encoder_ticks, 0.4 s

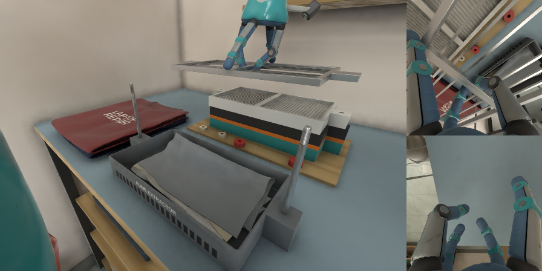R joints 86 44 -59 110 97 -101 121, 398 -115 228, 0 0 -100, 80 -61 0, 20, tips 0 -20 123, 75 0 122, 0 14 124, -32 0 123. L joints 91 63 -80 94 -82 91 -35, 496 297 201, -1 11 -99, 11 -99 -11, 9, tips 0 4 123, 93 0 112, 0 -18 125, -96 0 108. Torso joints 428. Base. Head 47 27. Camera 140 67 250, 61 65 -45, 73 -68 0
3026,2551,1371,3298,3150,901,3426,20,0,-20,123,75,0,122,0,14,124,-32,0,123,3082,2769,1133,3114,1113,3089,1649,9,0,4,123,93,0,112,0,-18,125,-96,0,108,428,0,0,2048,2583,2355

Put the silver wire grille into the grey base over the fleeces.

3026,2552,1371,3299,3149,902,3426,21,0,-20,123,75,0,122,0,14,123,-32,0,123,3072,2859,1154,3333,1132,3081,1777,0,0,-4,118,97,0,108,0,-7,121,-95,0,109,428,0,0,2048,2581,2355
